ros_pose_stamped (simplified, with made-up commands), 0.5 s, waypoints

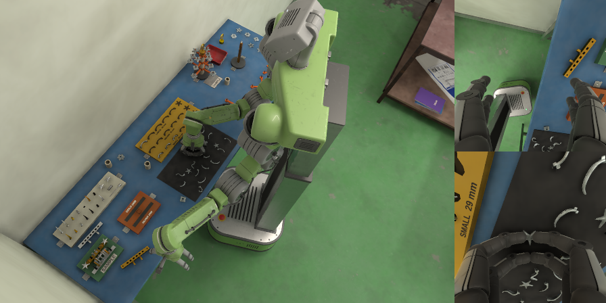R 346 26 -2, -1 6 -100, -99 -16 0, 8, tips 19 -12 130, 18 11 130, -18 6 131, -18 -7 131. L 297 533 129, 0 0 -100, 98 -18 0, 126, tips 18 74 147, 18 -74 147, -18 -74 147, -18 74 147. Base. Camera 150 791 1505, 2 -47 -88, -97 -21 9
right_pose: {position: {x: 0.3456, y: 0.0264, z: -0.0017}, orientation: {x: -0.763, y: 0.646, z: 0.023, w: 0.021}}
right_gripper: {position: 0.0078}
right_thumb: {thumb_x: 0.0186, thumb_y: -0.0125, thumb_z: 0.1302}
right_index: {index_x: 0.0184, index_y: 0.0113, index_z: 0.1303}
right_middle: {middle_x: -0.0184, middle_y: 0.0064, middle_z: 0.1309}
right_ring: {ring_x: -0.0184, ring_y: -0.0069, ring_z: 0.1308}
left_pose: {position: {x: 0.2970, y: 0.5326, z: 0.1286}, orientation: {x: 0.767, y: 0.642, z: 0.000, w: 0.001}}
left_gripper: {position: 0.1261}
left_thumb: {thumb_x: 0.0184, thumb_y: 0.0740, thumb_z: 0.1466}
left_index: {index_x: 0.0184, index_y: -0.0741, index_z: 0.1465}
left_middle: {middle_x: -0.0184, middle_y: -0.0741, middle_z: 0.1465}
left_ring: {ring_x: -0.0184, ring_y: 0.0741, ring_z: 0.1465}
base: {forward: 0.0000, left: 0.0000, turn_left: 0.000}

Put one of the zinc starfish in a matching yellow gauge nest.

right_pose: {position: {x: 0.3465, y: 0.0255, z: 0.0061}, orientation: {x: -0.766, y: 0.643, z: 0.023, w: 0.020}}
right_gripper: {position: 0.0000}
right_thumb: {thumb_x: 0.0186, thumb_y: -0.0075, thumb_z: 0.1285}
right_index: {index_x: 0.0184, index_y: 0.0043, index_z: 0.1277}
right_middle: {middle_x: -0.0184, middle_y: 0.0036, middle_z: 0.1271}
right_ring: {ring_x: -0.0184, ring_y: -0.0033, ring_z: 0.1281}
left_pose: {position: {x: 0.2970, y: 0.5324, z: 0.1288}, orientation: {x: 0.767, y: 0.642, z: 0.000, w: 0.000}}
base: {forward: 0.0001, left: 0.0000, turn_left: 0.000}
